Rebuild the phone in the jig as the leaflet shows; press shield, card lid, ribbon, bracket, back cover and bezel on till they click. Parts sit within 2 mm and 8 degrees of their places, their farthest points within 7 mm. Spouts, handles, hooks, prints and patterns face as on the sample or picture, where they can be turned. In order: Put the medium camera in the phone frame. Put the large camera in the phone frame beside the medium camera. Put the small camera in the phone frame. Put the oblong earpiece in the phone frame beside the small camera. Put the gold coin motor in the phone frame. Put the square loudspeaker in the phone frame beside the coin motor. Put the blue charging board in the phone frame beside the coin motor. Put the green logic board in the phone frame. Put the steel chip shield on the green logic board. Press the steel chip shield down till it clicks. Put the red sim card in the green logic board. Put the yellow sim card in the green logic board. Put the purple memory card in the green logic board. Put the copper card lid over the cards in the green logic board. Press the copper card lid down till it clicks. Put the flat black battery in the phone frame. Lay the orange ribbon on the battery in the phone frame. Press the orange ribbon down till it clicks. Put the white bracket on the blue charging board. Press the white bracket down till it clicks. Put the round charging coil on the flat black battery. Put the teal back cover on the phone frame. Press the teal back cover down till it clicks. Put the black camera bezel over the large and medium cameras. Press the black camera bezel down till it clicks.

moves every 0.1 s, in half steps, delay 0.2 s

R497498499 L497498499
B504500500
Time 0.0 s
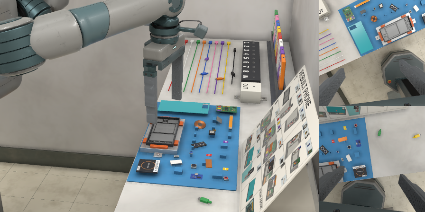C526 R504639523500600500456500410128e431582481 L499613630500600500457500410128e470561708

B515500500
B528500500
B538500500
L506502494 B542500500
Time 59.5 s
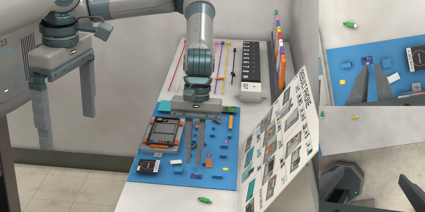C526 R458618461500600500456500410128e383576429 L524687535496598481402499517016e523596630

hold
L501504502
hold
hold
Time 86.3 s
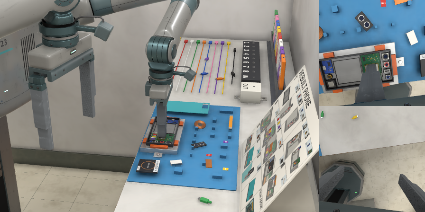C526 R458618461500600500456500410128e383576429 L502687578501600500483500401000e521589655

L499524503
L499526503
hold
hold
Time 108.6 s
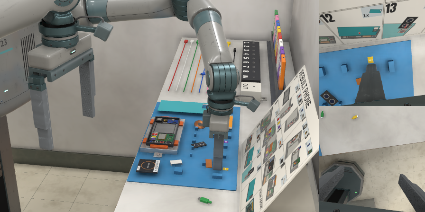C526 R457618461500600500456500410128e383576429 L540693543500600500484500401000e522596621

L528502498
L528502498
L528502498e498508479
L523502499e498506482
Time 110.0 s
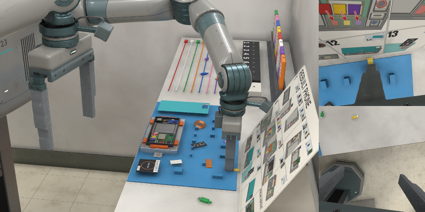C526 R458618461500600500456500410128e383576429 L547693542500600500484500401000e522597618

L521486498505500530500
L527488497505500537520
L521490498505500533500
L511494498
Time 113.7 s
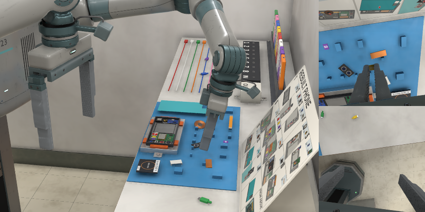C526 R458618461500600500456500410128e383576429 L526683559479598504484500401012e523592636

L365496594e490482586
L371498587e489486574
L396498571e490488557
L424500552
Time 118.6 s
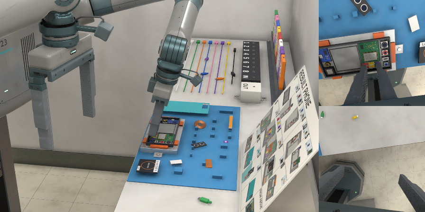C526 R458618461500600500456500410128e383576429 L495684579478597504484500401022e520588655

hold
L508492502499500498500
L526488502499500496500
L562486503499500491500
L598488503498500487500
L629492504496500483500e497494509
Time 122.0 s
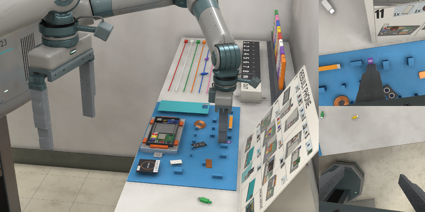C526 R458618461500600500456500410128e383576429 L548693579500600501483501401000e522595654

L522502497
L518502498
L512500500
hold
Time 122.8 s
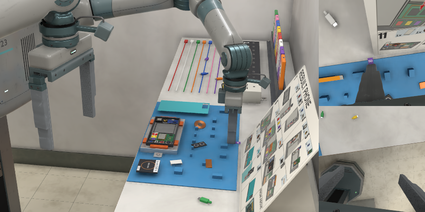C526 R458618461500600500456500410128e383576429 L554693578500600500483500401000e522596652

L495490503
L497484502
L498480501498500501500
L503478501499500506500
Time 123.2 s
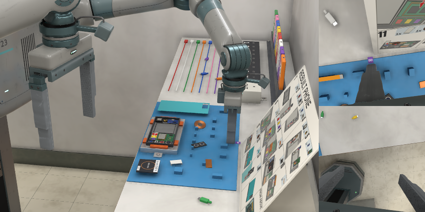C526 R458618461500600500456500410128e383576429 L553693579500600501483501401000e522596653

L509476499502500513520e503498476
L521482498506500527500
L526490495506500539500
L523500495506500534500
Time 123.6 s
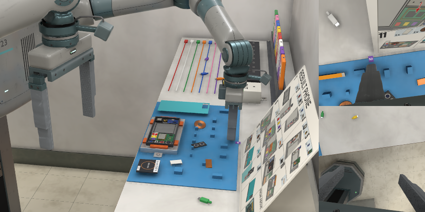C526 R458618461500600500456500410128e383576429 L554689579496600501483500401020e522595651

L512506497504500524500
L504506499
L499506503501500504500
hold
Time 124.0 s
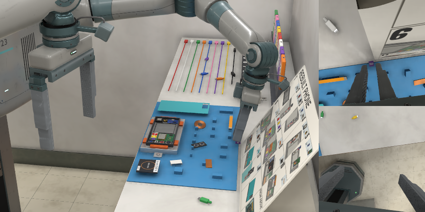C526 R458618461500600500456500410128e383576429 L558689578479598504483500401020e524600642

hold
hold
hold
hold
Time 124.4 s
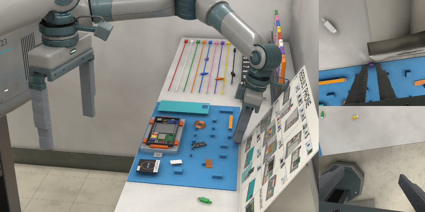C526 R458618461500600500456500410128e383576429 L558690578478597504483500401020e524601641

L498502501
L498508501
L498512501
L498512501
L498508501
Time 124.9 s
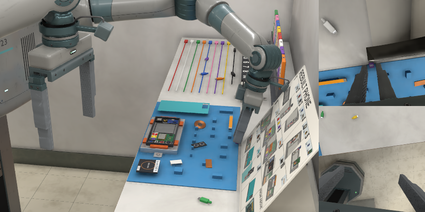C526 R458618461500600500456500410128e383576429 L558691578478597504483500401020e524602641

L498506501
hold
hold
L498500501500500500490
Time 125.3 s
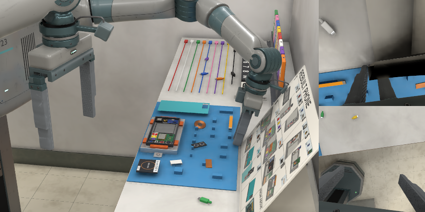C526 R458618461500600500456500410128e383576429 L558693578478597504483500401020e524603641

hold
hold
hold
hold
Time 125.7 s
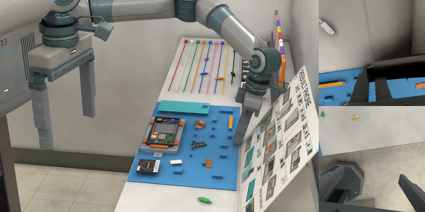C526 R458618461500600500456500410128e383576429 L558693578478597504483500401012e524603641

hold
L488492503
L473484503
L441466501e494466528
L408452498
L376444498
L356446496
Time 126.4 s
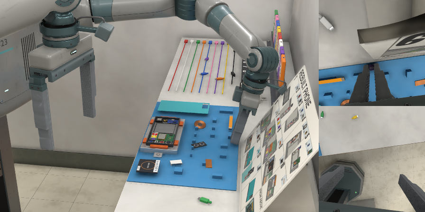C526 R458618461500600500456500410128e383576429 L553690578478597504483500401012e523598645

L347460497e489460541
L343476498e490464528
L341488499
L340494497
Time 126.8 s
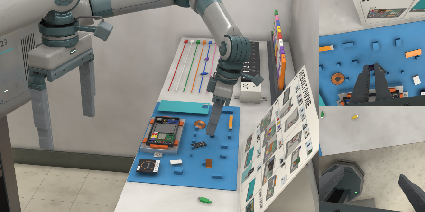C526 R458618461500600500456500410128e383576429 L531683577479598504483500401012e521591653

L346496499
L357498498
L389498499e500490486
L422500498
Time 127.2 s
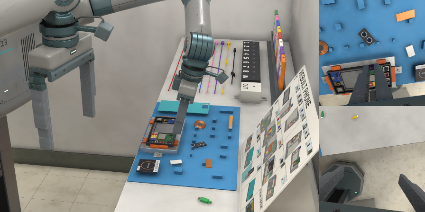C526 R458618461500600500456500410128e383576429 L507682576479598504483501401012e520588654

L457506500
L479512502
L491514501
L497512502
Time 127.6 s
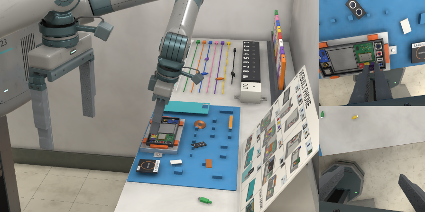C526 R458618461500600500456500410128e383576429 L495682576478598504483500401012e520587652

L498506501
hold
hold
hold
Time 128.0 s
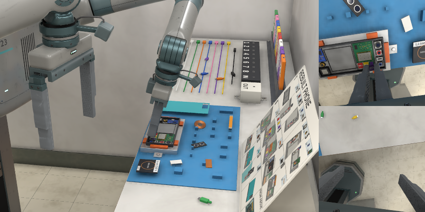C526 R458618461500600500456500410128e383576429 L495684576478597504483500401012e521588652

L500504500
L500510500
L500512500
L498510501
hold
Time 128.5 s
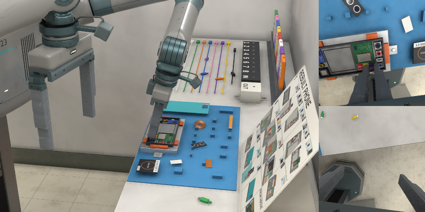C526 R458618461500600500456500410128e383576429 L495686576478597504483500401012e521589651

hold
hold
L499498503500500500503
hold
hold
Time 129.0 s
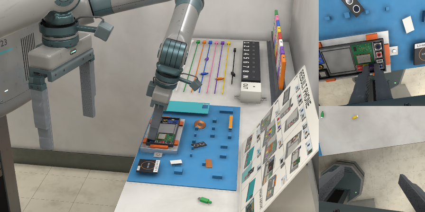C526 R458618461500600500456500410128e383576429 L495686576478597504483500401012e521589651

L498492501
L498488501500500500507
L498484501
L498486501
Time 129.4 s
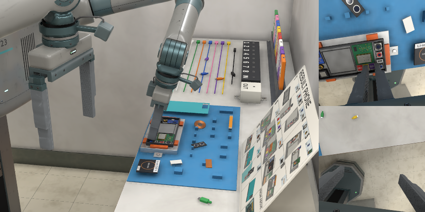C526 R458618461500600500456500410128e383576429 L495686576478597504483500401022e521589651

L498490501
hold
hold
hold
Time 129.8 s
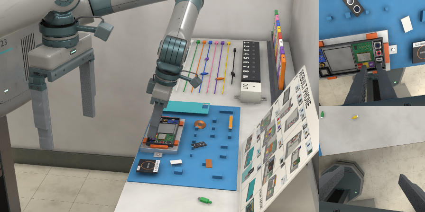C526 R458618461500600500456500410128e383576429 L495684576478597504483500401022e521588652

L509492496499498498527
L523488485499498496500
L557486463498494489500e501488468
L589488439497492485500e503488450
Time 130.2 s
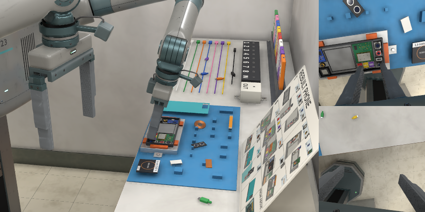C526 R458618461500600500456500410128e383576429 L496683575478598504484500401049e521588651

L617494420497490481500e504492433
L633500410496490476500e505500420
L638514407498490475500e506512410
L637524410498490475500e504522408
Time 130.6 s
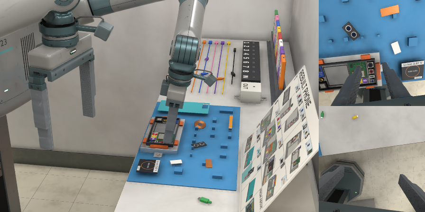C526 R458618461500600500456500410128e383576429 L512682564486599502488500401049e521586643

L614534425498490479500e504530418
L587538443498492482500e503534436
L552532466e502528460
L526524485e502518477
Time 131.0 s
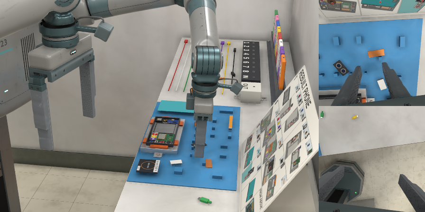C526 R458618461500600500456500410128e383576429 L531687551497600501494501400049e522589630

L509514496
L503506501
hold
hold
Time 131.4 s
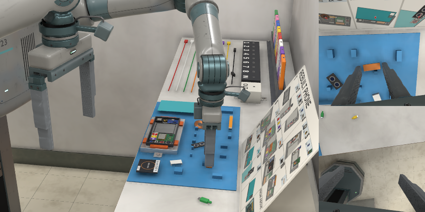C526 R458618461500600500456500410128e383576429 L534690549500600501495501400049e522591627

hold
L499504503
L498508504
L498512504498500501500
L499512503
L498510501
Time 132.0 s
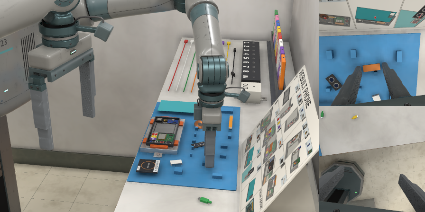C526 R458618461500600500456500410128e383576429 L534691549500600501495501400049e522592627

L498508501
hold
hold
hold
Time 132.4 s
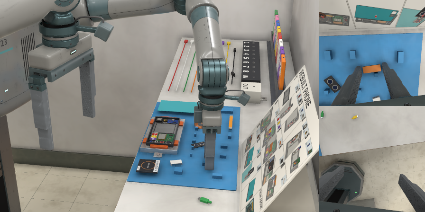C526 R458618461500600500456500410128e383576429 L534693549500600500495500400049e522593627

L499498503500500500486
hold
hold
hold
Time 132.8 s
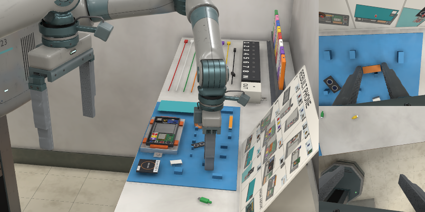C526 R458618461500600500456500410128e383576429 L534693549500600500495500400041e522593627

L498498501500500500492
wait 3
L500496500
L500490500
L498482501
L494466506
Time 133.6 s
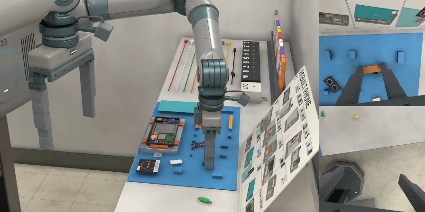C526 R458618461500600500456500410128e383576429 L534693549500600500495500400041e522593627

L485454514500502500500
L462446533500504500500
L435450555500506500500e493456555
L408462575500508500500e492456568
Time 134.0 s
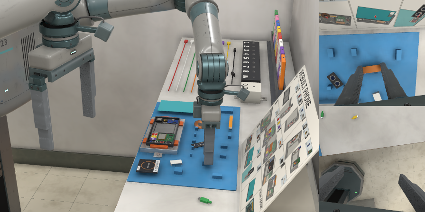C526 R458618461500600500456500410128e383576429 L532687550500600500494500400041e522590630

L391478589501510502500e491462578
L379488596501510502500e491474578
L377496597501510502500e492482575
L381498595501510502500e491488566
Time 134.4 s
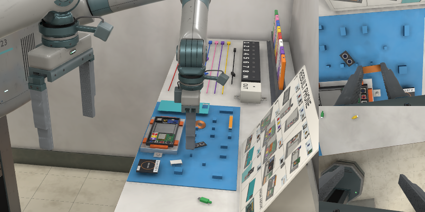C526 R458618461500600500456500410128e383576429 L517682562501600500489500401041e520583641

L390500587501508502500e491490556
L414500569501506502500
L440500547501504502500
L467504526
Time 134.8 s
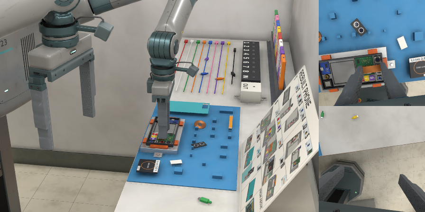C526 R458618461500600500456500410128e383576429 L499682577501600500484500401041e519580651

L484510513501502502500
L494512506
L498510504
hold
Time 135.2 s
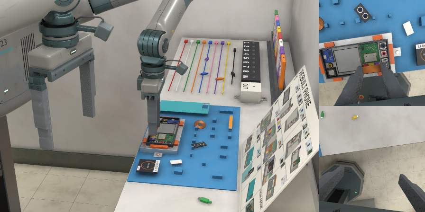C526 R458618461500600500456500410128e383576429 L496683579500600500483500401041e519581653

hold
hold
L498504501500500500509
L498508501
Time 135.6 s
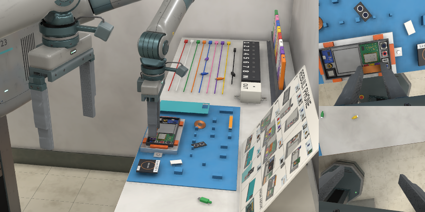C526 R458618461500600500456500410128e383576429 L496684579500600500483500401041e519582653

L498512501
L498510501
hold
hold
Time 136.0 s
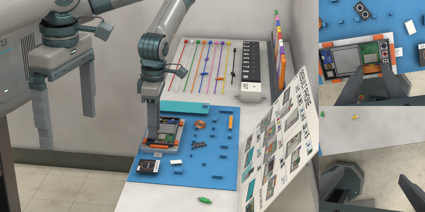C526 R458618461500600500456500410128e383576429 L496686579500600501483500401042e519583652

hold
hold
L498498501500500500510
L498498501500500500503
hold
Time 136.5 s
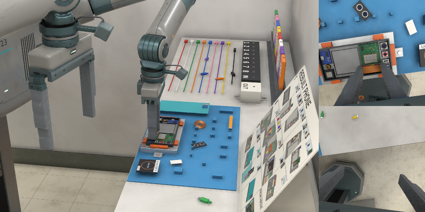C526 R458618461500600500456500410128e383576429 L496686579500600500483500401046e520583652

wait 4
L498496501
L498494501
L498492501
L499492503499500498460
